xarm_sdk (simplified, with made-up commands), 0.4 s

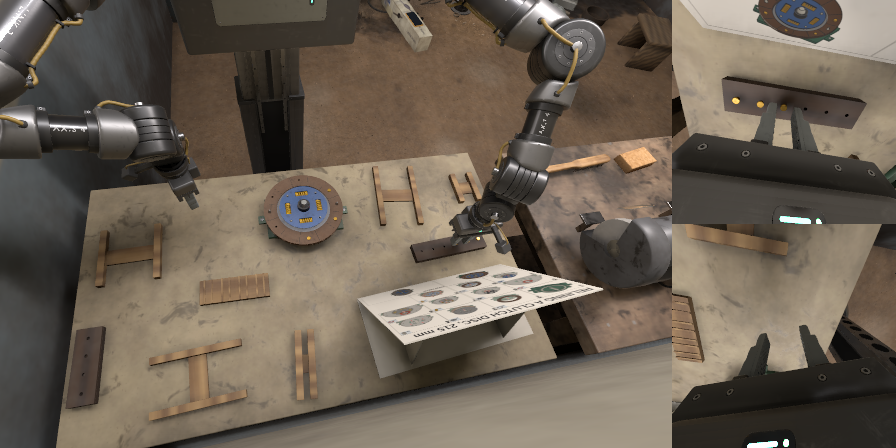R 299 -251 112, 0 0 -100, -94 -34 0, 43. L 517 422 50, 0 0 -100, -4 -100 0, 22. Base. Camera 803 -69 878, -42 18 -89, 22 97 9
right.set_servo_cartesian([299.3, -251.4, 111.9, 179.8, 0.1, -70.0])
right.set_gripper_position(329)
left.set_servo_cartesian([516.8, 422.1, 50.2, 180.0, 0.1, -2.1])
left.set_gripper_position(166)
base.move(0.0, 0.0, 0.0)

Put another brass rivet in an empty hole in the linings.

right.set_servo_cartesian([299.4, -251.6, 111.9, 179.8, 0.2, -70.0])
left.set_servo_cartesian([516.7, 421.4, 36.8, 180.0, 0.0, -2.1])
